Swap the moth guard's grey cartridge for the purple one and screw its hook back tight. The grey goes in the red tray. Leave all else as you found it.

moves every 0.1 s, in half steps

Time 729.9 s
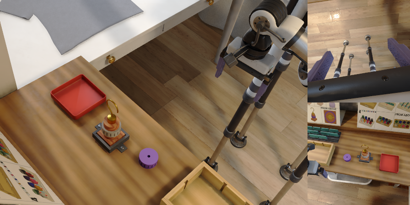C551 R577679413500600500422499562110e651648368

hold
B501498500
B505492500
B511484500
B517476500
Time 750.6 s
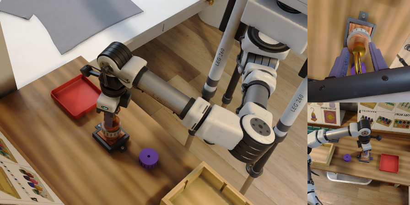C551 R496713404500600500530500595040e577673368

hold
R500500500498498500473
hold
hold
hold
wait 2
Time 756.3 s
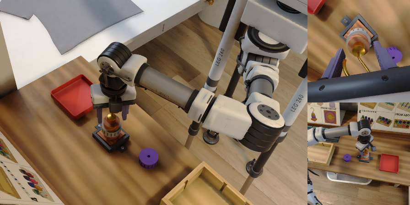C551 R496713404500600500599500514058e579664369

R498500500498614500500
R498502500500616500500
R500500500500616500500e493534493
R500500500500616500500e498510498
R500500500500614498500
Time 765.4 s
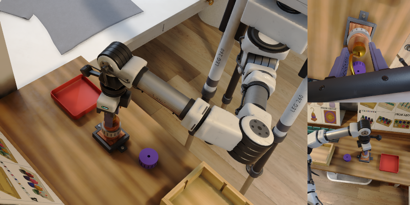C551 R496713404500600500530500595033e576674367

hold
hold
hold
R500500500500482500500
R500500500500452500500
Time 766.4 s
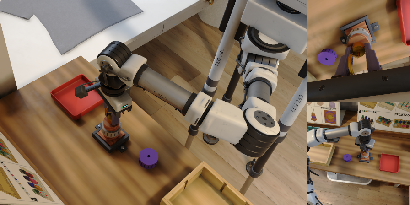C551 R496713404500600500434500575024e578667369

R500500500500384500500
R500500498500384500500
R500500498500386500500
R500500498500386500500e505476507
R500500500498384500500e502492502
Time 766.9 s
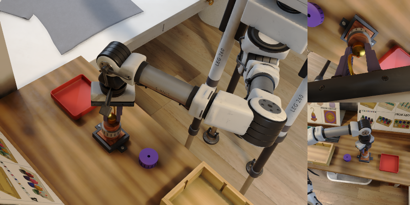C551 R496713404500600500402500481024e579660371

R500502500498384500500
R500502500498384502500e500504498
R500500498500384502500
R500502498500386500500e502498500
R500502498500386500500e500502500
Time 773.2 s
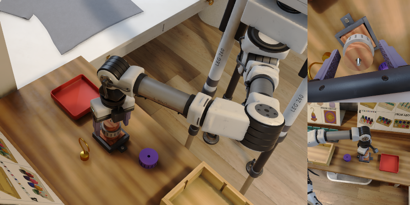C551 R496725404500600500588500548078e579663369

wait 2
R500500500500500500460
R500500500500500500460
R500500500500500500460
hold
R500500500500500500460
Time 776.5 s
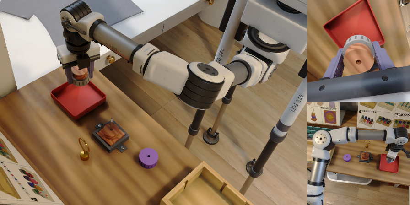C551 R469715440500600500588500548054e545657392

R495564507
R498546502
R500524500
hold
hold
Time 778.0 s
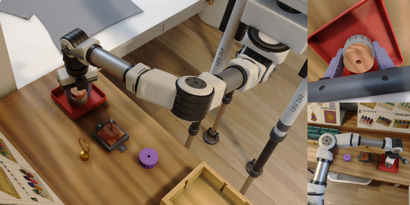C551 R468735439500600500588500548054e543667390

R500502500
hold
R500502500500500500520
hold
hold
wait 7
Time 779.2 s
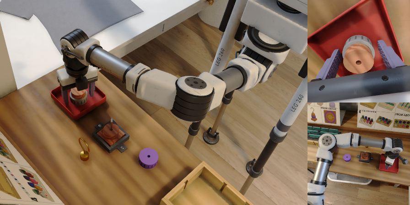C551 R468736439500600500588500548074e543667390

R500472500
R500442500
R500412498
R505396495500500500506e513460506
R523398479
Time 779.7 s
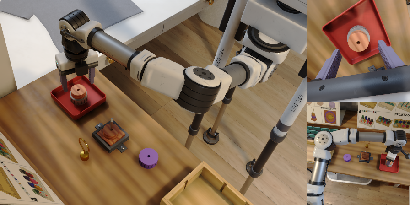C551 R468719438500600500588500548074e545660391

R545414459
R566448439e572476456
R579476427e578512439
R586496420e586526434
R588500420e596518441
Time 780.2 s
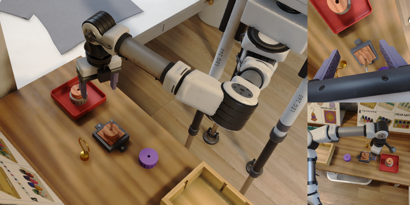C551 R487707421499600500588501548080e563657378

R588502420
R588502420
R588502420
R586500420
R586502422e603520478
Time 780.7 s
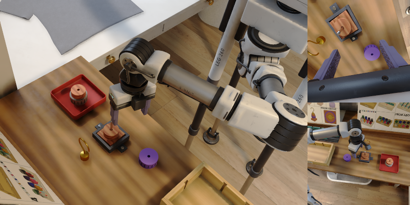C551 R508707402499600500588501548080e591659368

R584512423e602514488
R572540434e587516494
R556566450e569528494
R532570472e537536492
R511558489
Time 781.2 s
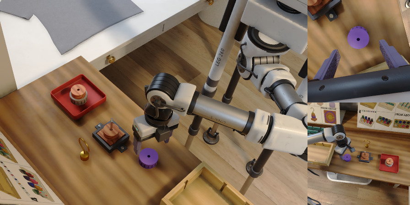C551 R525719387500600500588500548080e612666365

R500534498
hold
hold
hold
R500518500
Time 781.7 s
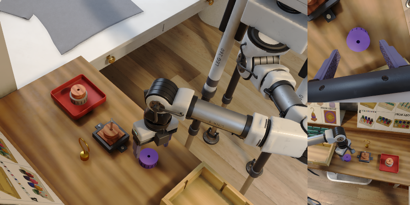C551 R524722386500600500588500548080e612668365

R498536500
R498550498
R498554498
R500548500
R500534500
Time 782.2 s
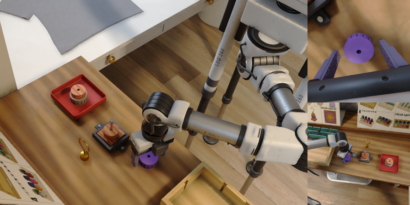C551 R524734386500600500588500548080e612673364

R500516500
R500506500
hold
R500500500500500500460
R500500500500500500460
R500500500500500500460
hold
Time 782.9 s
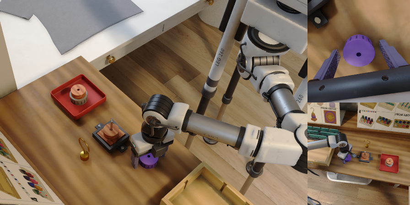C551 R524736386500600500588500548080e612674363

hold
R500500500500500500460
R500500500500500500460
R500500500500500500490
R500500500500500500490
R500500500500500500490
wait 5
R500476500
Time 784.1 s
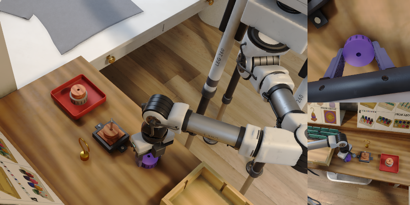C551 R524736386500600500588500548053e612674363

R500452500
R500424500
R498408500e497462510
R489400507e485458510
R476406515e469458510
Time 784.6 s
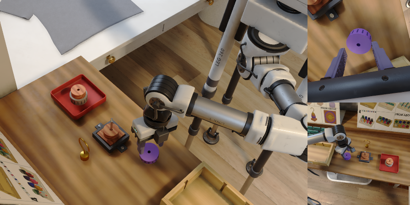C551 R523717387500600500588500548044e611665366

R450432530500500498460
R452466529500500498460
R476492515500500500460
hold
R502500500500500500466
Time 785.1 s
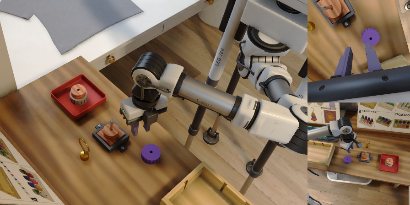C551 R516707391500600500588500548019e602660367

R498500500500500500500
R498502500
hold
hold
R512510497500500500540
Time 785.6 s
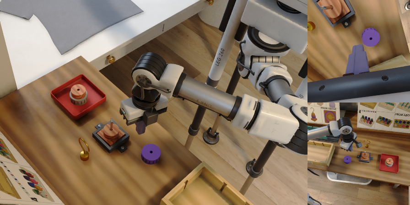C551 R516707391500600500588500548000e602660367

R527520497500500500540
R535530496500500500540
R535534494500500500540
R533538494500500500540
R527542497500500500540
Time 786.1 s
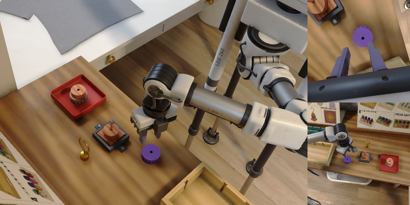C551 R523714390500600500588500548036e610663366

R516540498500500500536
R508536499
R504520500
R500508500
hold
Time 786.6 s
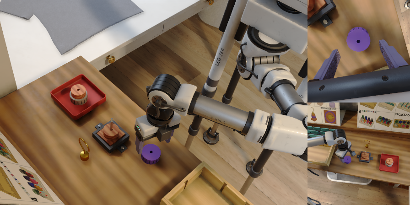C551 R526722390500600500588500548080e613666365

hold
R500516500
R500534500
R500550500
R500554500e499532492
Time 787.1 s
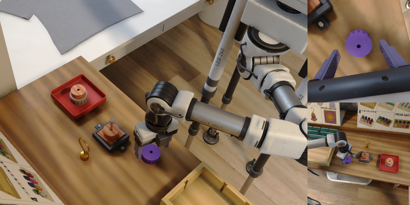C551 R526730390500600500588500548080e613669365

R500546500
R500534500
R500518500
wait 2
R500500500500500500460
R500500500500500500460
R500500500500500500460
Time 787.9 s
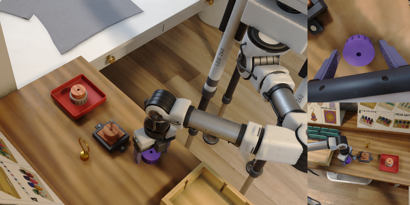C551 R526736390500600500588500548080e612673364

hold
R500500500500500500460
R500500500500500500460
R500500500500500500490
R500500500500500500490
R500500500500500500490
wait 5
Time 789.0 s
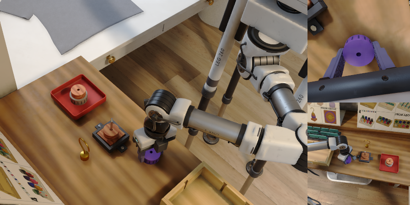C551 R526736390500600500588500548054e612673364

R500478500
R500452500
R500424500
R498408500
R489400505
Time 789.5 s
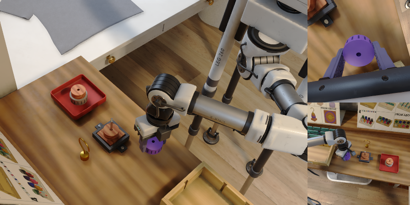C551 R526719390500600500588500548054e613666365

R475406511
R449430524e439466509
R423458535e412476508
R408482543e398484510
R406496543
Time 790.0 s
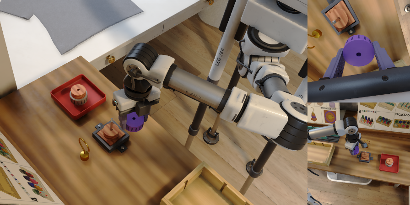C551 R511706397500600500588500548054e596658368

R417504540
R430508532
R455518521
R481526508
R496520502
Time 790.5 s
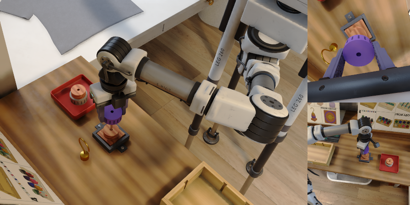C551 R496710404500600500588500548054e580658371

hold
hold
hold
R500508500
R502520502
R502532502
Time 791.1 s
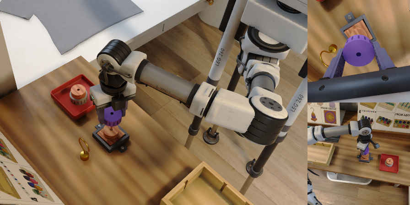C551 R496711404500600500588500548054e580659371

R500540500
R500548500
R500550500
R500538500
R500526500e499520494
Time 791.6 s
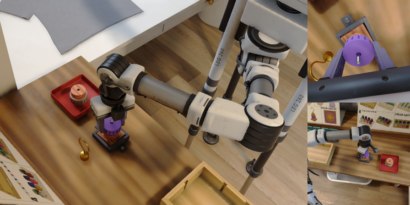C551 R496723404500600500588500548054e579663369

hold
R500504500
hold
hold
R500502500500500500522
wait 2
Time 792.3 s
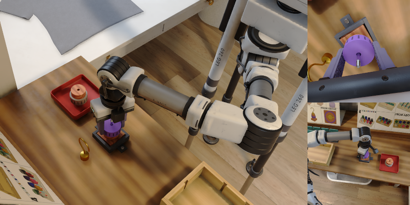C551 R496725404500600500588500548060e579665369

hold
hold
hold
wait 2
R500476500
R500450502500500500494
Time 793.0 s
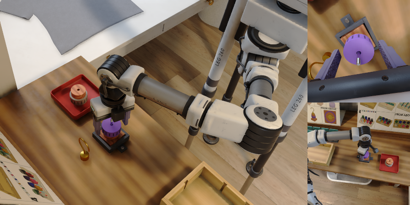C551 R496722404500600500588500548076e579665369

R495422505
R488412513
R467434538
R446466566
R434490581
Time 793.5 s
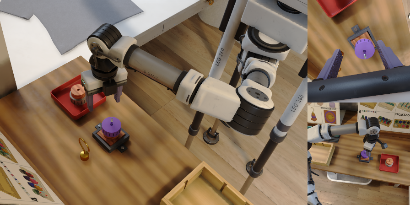C551 R488707414500600500588500548070e571656375

R431498584
R431500584e414504548
R432504582
R439522575
R448540564
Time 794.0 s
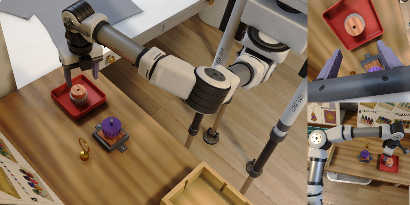C551 R471709435501600500588500548070e549657388

R467550540
R486546516
R498528504
hold
hold
hold
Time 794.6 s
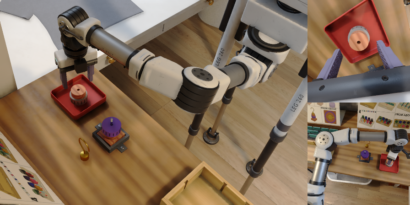C551 R468717439500600500588500548070e544661391

R500514498
R500532498
R500544500
R500546502
R500540500
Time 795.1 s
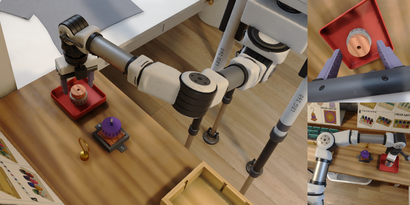C551 R468725439500600500588500548070e543664390

R500530500
R500516500
hold
hold
R500500500500500500460
R500500500500500500460
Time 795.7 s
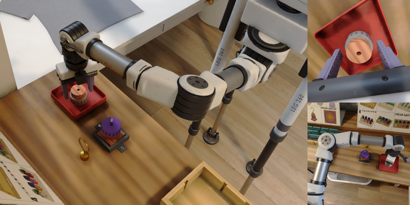C551 R468729439500600500588500548070e543666390

R500500500500500500460
R500500500500500500460
R500500500500500500460
R500500500500500500490
R500500500500500500490
R500500500500500500490
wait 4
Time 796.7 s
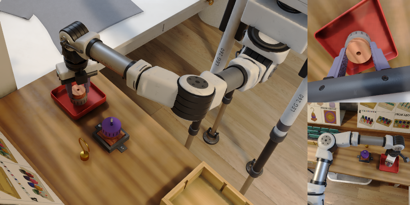C551 R468729439500600500588500548044e543666390

R500474500
R500446498
R505418495
R512406487e518464500
R528416465
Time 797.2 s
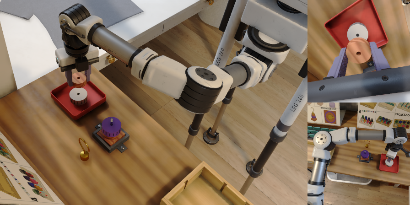C551 R469712437500600500588500548044e545659390

R548440439
R564470421
R569490416
R571500414
R569500416
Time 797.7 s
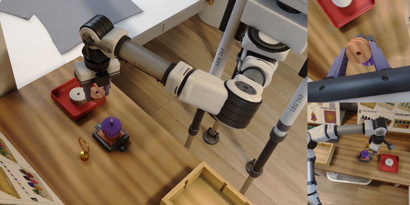C551 R486706416500600500588501548044e565655378

R564502421e579510461
R554506434
R535518458
R516526482
R503522494
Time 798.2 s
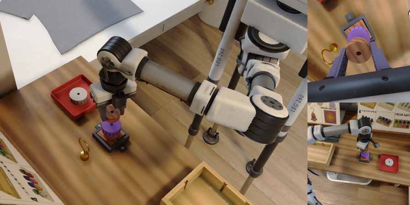C551 R496710404500600500588500548044e580658371

hold
hold
hold
R500508502
R500520502
R500532500
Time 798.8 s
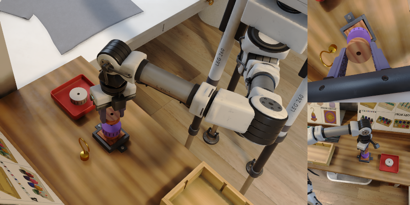C551 R496712404500600500588500548044e579659371

R500536500
R500532500
R500522500
R502512500
hold
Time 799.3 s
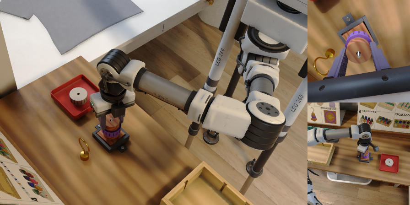C551 R496719404500600500588500548044e579662370

hold
hold
R500500500500500500522
hold
hold
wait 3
